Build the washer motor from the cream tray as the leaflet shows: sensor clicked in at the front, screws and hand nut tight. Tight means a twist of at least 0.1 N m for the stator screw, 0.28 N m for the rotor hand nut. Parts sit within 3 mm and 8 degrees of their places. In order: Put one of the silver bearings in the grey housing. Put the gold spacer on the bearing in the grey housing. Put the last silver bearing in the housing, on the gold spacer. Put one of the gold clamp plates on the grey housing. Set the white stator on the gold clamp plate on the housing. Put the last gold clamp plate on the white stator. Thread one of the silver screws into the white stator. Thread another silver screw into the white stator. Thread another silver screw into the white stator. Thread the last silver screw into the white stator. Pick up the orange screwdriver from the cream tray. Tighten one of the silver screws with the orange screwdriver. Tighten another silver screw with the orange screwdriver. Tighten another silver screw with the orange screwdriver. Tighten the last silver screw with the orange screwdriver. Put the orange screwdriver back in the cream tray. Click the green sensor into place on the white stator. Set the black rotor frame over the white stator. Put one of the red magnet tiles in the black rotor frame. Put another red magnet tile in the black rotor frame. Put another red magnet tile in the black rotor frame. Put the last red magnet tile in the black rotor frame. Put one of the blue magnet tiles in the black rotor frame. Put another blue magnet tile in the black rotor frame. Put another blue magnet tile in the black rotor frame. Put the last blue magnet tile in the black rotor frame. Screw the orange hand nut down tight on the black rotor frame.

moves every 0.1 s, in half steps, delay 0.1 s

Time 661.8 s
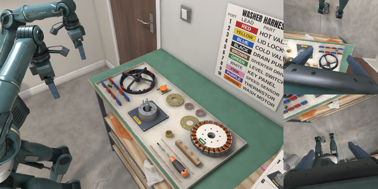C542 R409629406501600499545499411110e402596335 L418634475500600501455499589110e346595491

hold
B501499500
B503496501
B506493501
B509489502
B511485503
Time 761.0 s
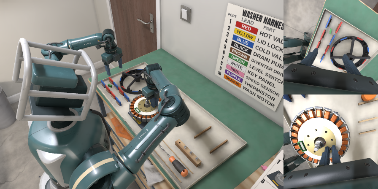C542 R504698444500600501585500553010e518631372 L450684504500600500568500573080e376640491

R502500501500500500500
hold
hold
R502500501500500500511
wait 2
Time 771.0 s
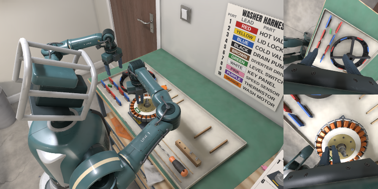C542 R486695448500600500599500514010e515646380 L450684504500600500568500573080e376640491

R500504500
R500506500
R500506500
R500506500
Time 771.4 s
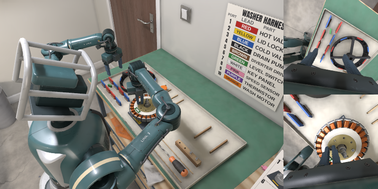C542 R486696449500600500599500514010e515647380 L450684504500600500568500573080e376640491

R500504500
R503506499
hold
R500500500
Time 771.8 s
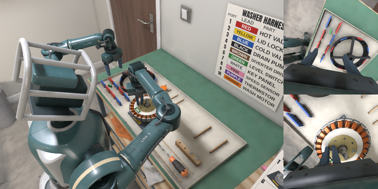C542 R486697449500600500599500514010e515647380 L450684504500600500568500573080e376640491

hold
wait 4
R503500499500548500500
R503500499500598500500
R503500499500618500500
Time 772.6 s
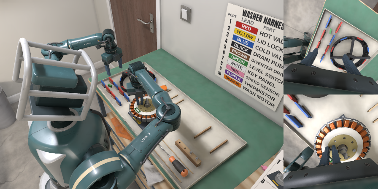C542 R486697449500600500600500502010e515647380 L450684504500600500568500573080e376640491

R503500499499618502500
R503500499497620501500
R503500499497622501500
R503500499500620500500
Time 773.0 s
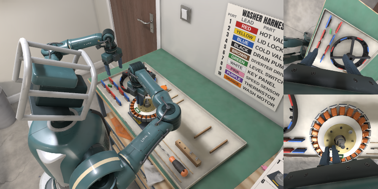C542 R486697449500600500566500424010e515646380 L450684504500600500568500573080e376640491

R503500497500620500500
R503500497497620501500
R502500496497620501500
R502500496497620501500
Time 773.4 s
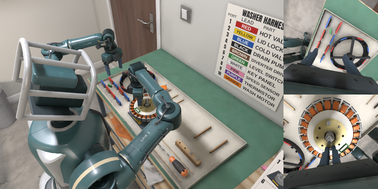C542 R486697448500600501484501401010e515645379 L450684504500600500568500573080e376640491

R502500496497620501500
R502500496497620501500
R502500496497620501500
R501500498497620501500
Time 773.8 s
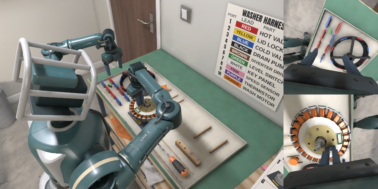C542 R486697448500600501414501449010e515643379 L450684504500600500568500573080e376640491

R501500498497620501500
R501500498497620501500
R501500498497620501500
R501500498497618501500
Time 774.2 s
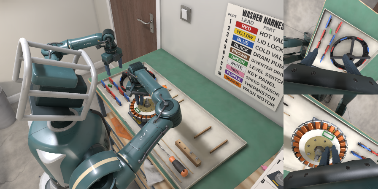C542 R486697448500600501406500534010e515641379 L450684504500600500568500573080e376640491

R501500498499618502500
R501500498499620502500
R500500500497622501500
R500500500497620501500
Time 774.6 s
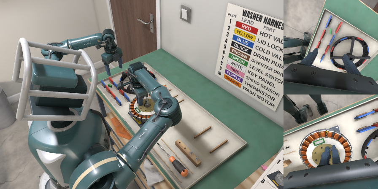C542 R486697448500600501466499594010e514639379 L450684504500600500568500573080e376640491

R500502500497620501500
R502502501497620501500
R502502501497612501500
R502500501500570500500
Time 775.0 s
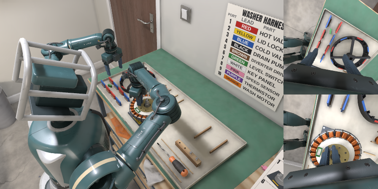C542 R486697448500600500551500586010e513636379 L450684504500600500568500573080e376640491

R502500501500528500500
hold
hold
R502500501500498500510
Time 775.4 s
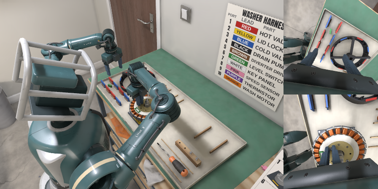C542 R486697448500600500575500566010e512634379 L450684504500600500568500573080e376640491

R502500501500498500509
hold
R498500499500500500500
R498500499500492500500
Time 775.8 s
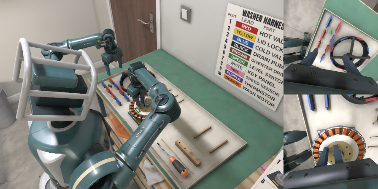C542 R486697449500600500575500566019e512634379 L450684504500600500568500573080e376640491

R500500500500452500500
R500500500500406500500
R500500500501384498500
R498500499503380499500
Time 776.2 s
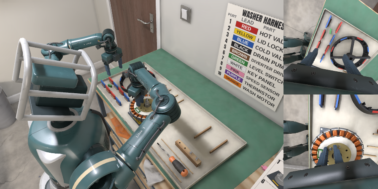C542 R486697448500600500548500588019e513636379 L450684504500600500568500573080e376640491

R498502499502380501500
R501500498500380500500
R500500500501380498500
R500500500501378498500
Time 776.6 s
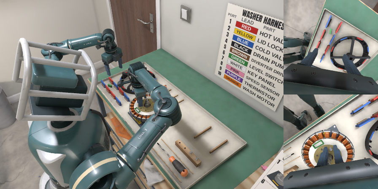C542 R486697448500600500463500593019e514639379 L450684504500600500568500573080e376640491

R500500500502378501500
R500500500502380501500
R500500500500380500500
R500500500501380498500
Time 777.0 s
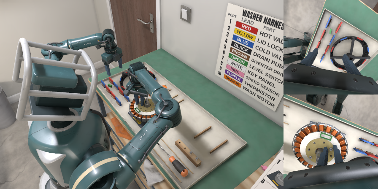C542 R486697448500600500405500530019e515642379 L450684504500600500568500573080e376640491

R500500500503380499500
R500500500502380501500
R500500500500380500500
R500500500501380498500
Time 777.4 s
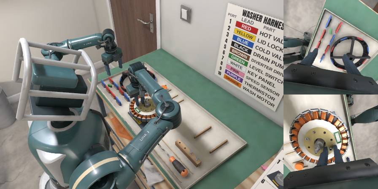C542 R486697448500600500416500445019e515644379 L450684504500600500568500573080e376640491

R500500500501380498500
R502500501500378500500
R500500500500378500500
R500500500502380501500
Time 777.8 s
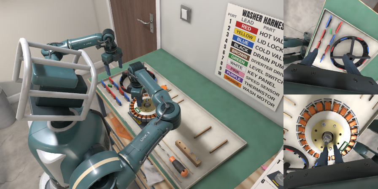C542 R486697448501600500490500401019e515645380 L450684504500600500568500573080e376640491

R500500500502380501500
R500500500500380500500
R500500500501380498500
R500500500503380499500
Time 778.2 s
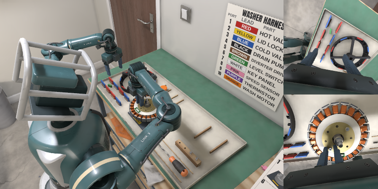C542 R486697448500600500571500429019e515647380 L450684504500600500568500573080e376640491

R500500500500380500500
R500502500500388500500
R500502500500428500500
R500500500
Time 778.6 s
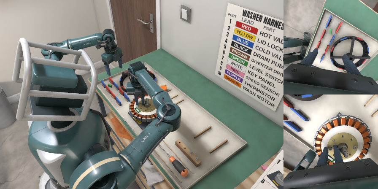C542 R486697448500600500600500507019e515648380 L450684504500600500568500573080e376640491

hold
hold
R500500500500500500481
hold
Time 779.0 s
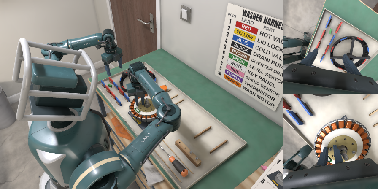C542 R486697448500600500598500519019e515648380 L450684504500600500568500573080e376640491

hold
hold
R500500500500526500500
R500500500500574500500
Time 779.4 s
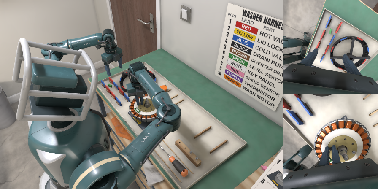C542 R486697448500600500598500519010e515648380 L450684504500600500568500573080e376640491

R500500500500608500500
R500500500500620500500
R501500498500622500500
R501500498499622502500
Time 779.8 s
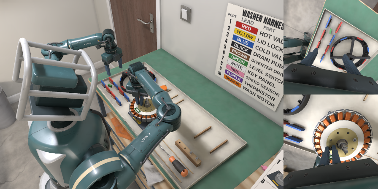C542 R486697448500600501589500454010e515647380 L450684504500600500568500573080e376640491

R501500498497620501500
R501500498497620501500
R501500498500620500500
R501500498500620500500
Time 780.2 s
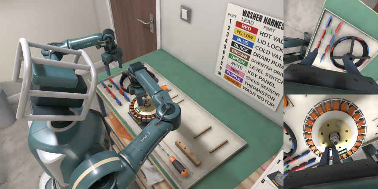C542 R486697448500600501520501402010e515646380 L450684504500600500568500573080e376640491

R501500498497620501500
R498500499497622501500
R498500499497620501500
R498500499499620502500
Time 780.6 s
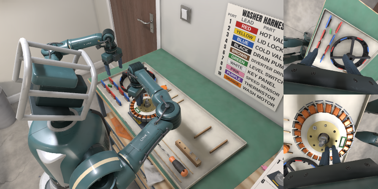C542 R486697449501600501437501423010e515644380 L450684504500600500568500573080e376640491

R498500499499620502500
R498500499497622501500
R498500499497622501500
R498500499499620502500
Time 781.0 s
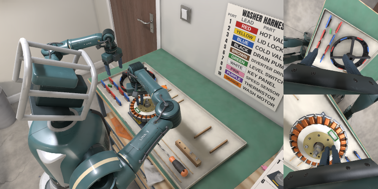C542 R486698449501600500400501500010e514643380 L450684504500600500568500573080e376640491

R500500500500620500500
R500500500499622502500
R500500500499620502500
R500500500499620502500
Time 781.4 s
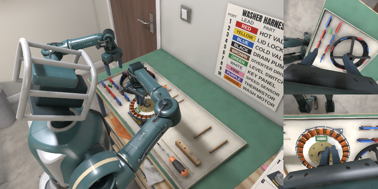C542 R486698449501600500437500578010e514640379 L450684504500600500568500573080e376640491

R500500500500622500500
R500500500498620499500
R500500500497620501500
R500500500499620502500
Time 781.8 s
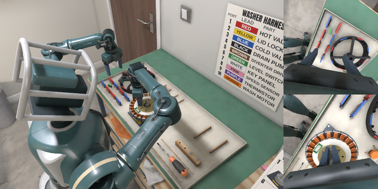C542 R486698448501600500520500598010e513638379 L450684504500600500568500573080e376640491

R500500500500594500500
R500500500500548500500
hold
hold
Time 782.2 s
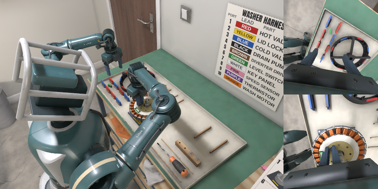C542 R486698448500600500575500566010e513636379 L450684504500600500568500573080e376640491

R502500501500500500510
R502500501500500500509
hold
hold
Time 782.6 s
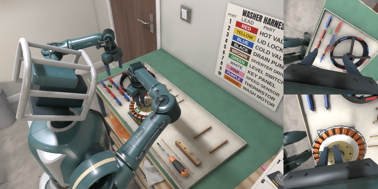C542 R486698448500600500576500565019e513636379 L450684504500600500568500573080e376640491

R498500499500492500500
R498500499500450500500
R500500500500406500500
R501500503502384501500
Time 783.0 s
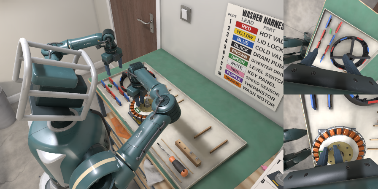C542 R486698448500600500565500576019e513636379 L450684504500600500568500573080e376640491

R500500500502380501500
R500500500503380499500
R500500500503378499500
R500500500500378500500
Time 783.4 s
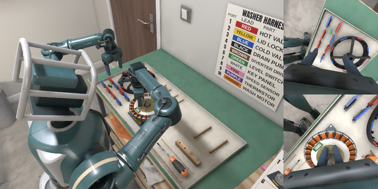C542 R486698449500600500485500599019e514639379 L450684504500600500568500573080e376640491

R500500500500380500500
R498500499502380501500
R498500499503378499500
R500500500503378499500
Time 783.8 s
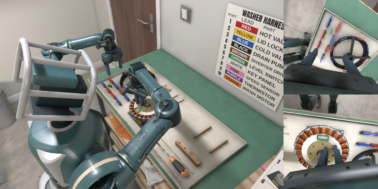C542 R486698448499600500414499551019e514642379 L450684504500600500568500573080e376640491

R500500500502380501500
R500500500502380501500
R500500500501380498500
R500500500501380498500
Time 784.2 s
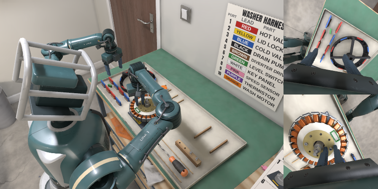C542 R486697448499600500406499465019e515644379 L450684504500600500568500573080e376640491

R500500500502380501500
R500500500502380501500
R500500500502380501500
R500500500500378500500
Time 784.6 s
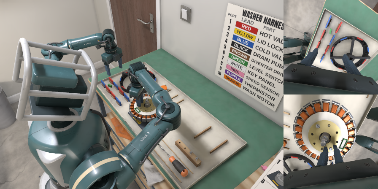C542 R486698448500600500467500405019e515646380 L450684504500600500568500573080e376640491

R500500500501380498500
R500500500503380499500
R500500500502380501500
R500500500502378501500
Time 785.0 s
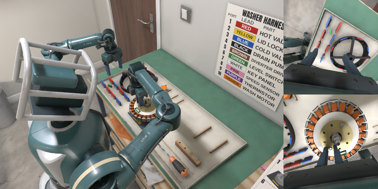C542 R486697448500600500553500415019e515647380 L450684504500600500568500573080e376640491

R500500500502378501500
R500500500500380500500
R500500500501390498500
R500500500501428498500
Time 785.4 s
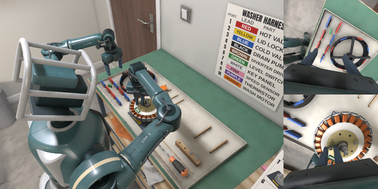C542 R486697448499600500599500488019e515648380 L450684504500600500568500573080e376640491

hold
R500500500500496500500
hold
R500500500500500500482
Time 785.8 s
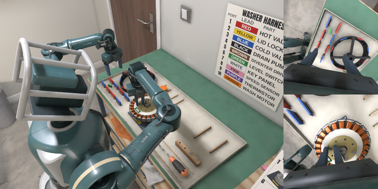C542 R486697448500600500598500520019e515648380 L450684504500600500568500573080e376640491

R500500500
hold
hold
R500500500500508500500
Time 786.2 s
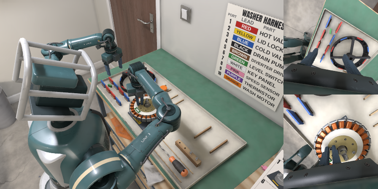C542 R486697448500600500598500520010e515648380 L450684504500600500568500573080e376640491

R500500500500550500500
R500500500499594502500
R500500500499616502500
R500500500497620501500
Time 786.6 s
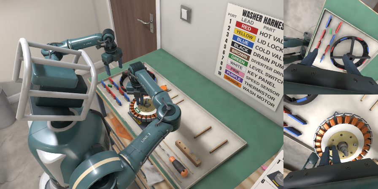C542 R486697448500600500597500475010e515648380 L450684504500600500568500573080e376640491

R500500500497622501500
R498500499497620501500
R498500499498620499500
R498500499497620501500
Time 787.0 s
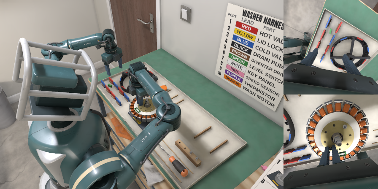C542 R486698448499600500541500409010e515647380 L450684504500600500568500573080e376640491

R498500499497620501500
R498500499497622501500
R498500499497620501500
R498500499497620501500
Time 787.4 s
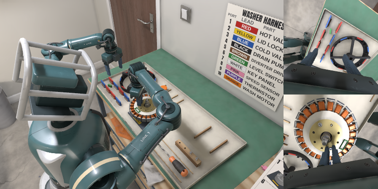C542 R486698449499600500455500411010e515646379 L450684504500600500568500573080e376640491

R498500499497620501500
R498500499497622501500
R498500499497620501500
R498500499497622501500
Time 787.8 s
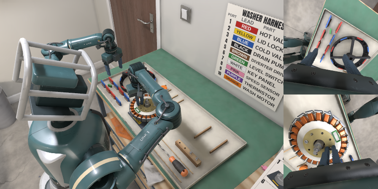C542 R486698449500600501402500478010e515644379 L450684504500600500568500573080e376640491

R498500499497620501500
R497500501499620502500
R497500501499620502500
R497500501499620502500
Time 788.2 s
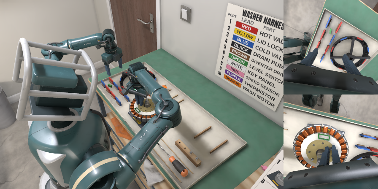C542 R486698449500600501421500561010e515642379 L450684504500600500568500573080e376640491

R497500501499622502500
R497500501497620501500
R497500501497620501500
R499500502499620502500
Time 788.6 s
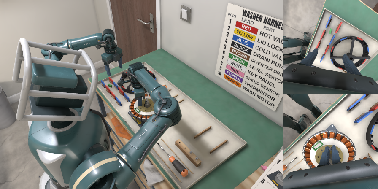C542 R486698448500600500497500600010e514639379 L450684504500600500568500573080e376640491

R499500502499622502500
R499500502499612502500
R499500502499572502500
R499500502499528502500
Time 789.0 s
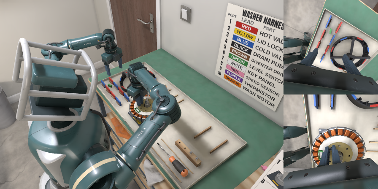C542 R486698448500600500571500570010e513636379 L450684504500600500568500573080e376640491

hold
hold
R499500502500498500510
R499500502500498500508
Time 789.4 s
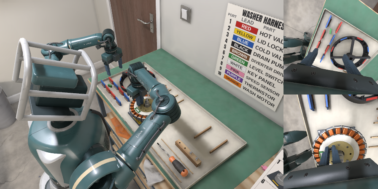C542 R486698448500600500575500566010e513636379 L450684504500600500568500573080e376640491

hold
hold
R501500498502492501500
R500500500502452501500
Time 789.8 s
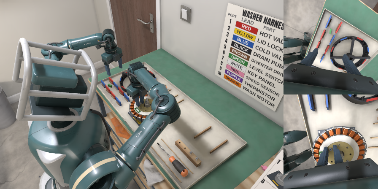C542 R486698449500600500575500567018e513636379 L450684504500600500568500573080e376640491

R500500500500406500500
R500500500500384500500
R500500500503380499500
R500500500503380499500
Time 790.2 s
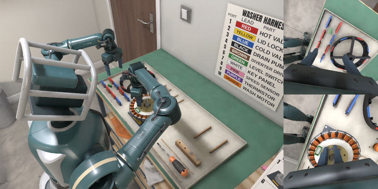C542 R486698449500600500517500599018e513638379 L450684504500600500568500573080e376640491

R500500500501380498500
R500500500501380498500
R500500500502380501500
R500500500502378501500
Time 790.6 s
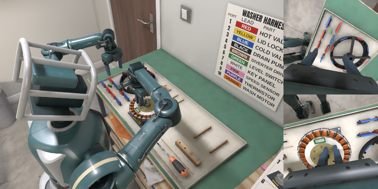C542 R485698449500600500435500576018e514641379 L450684504500600500568500573080e376640491

R502500501503378499500
R500500500501378498500
R500500500500380500500
R500500500502380501500
